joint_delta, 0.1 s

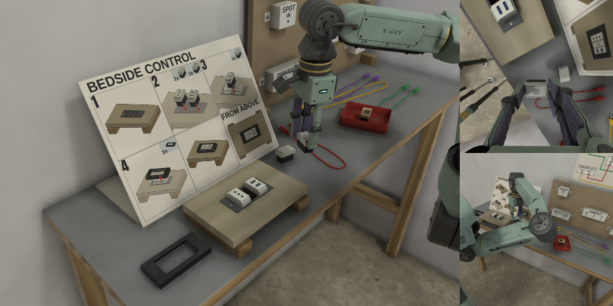R joints 62 114 -63 120 -56 99 -10, 573 43 114, 0 0 -100, 97 -23 0, 43. Torso joints 553. Base. Camera 37 556 546, 72 -43 -55, -51 -86 0

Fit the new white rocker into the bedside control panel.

R412508495498507490500486 B500500500
